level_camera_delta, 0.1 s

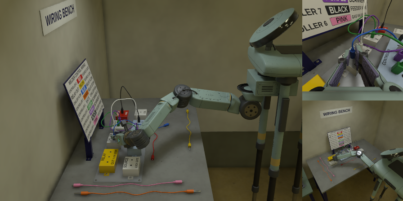R -206 808 1544, -54 33 77, 82 0 57, 14. Base. Camera 877, -1 37 93, 100 3 0

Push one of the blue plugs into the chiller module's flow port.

R499504500500500499486 B500500500
